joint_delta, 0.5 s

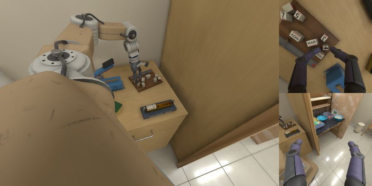R joints 104 136 -45 142 -51 50 -160, 220 -379 445, 76 48 -44, 53 -85 0, 126, tips 0 -74 146, 0 74 147. L joints 84 76 -98 78 -69 8 133, 350 544 72, 11 -13 -98, -77 -64 0, 26, tips 0 21 146, 0 -21 147. Torso joints 526. Base. Head 58 50. Camera 57 66 591, 34 55 -76, 85 -53 0

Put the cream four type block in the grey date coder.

L473489493482531505490499i500500500 B500500500 E500500
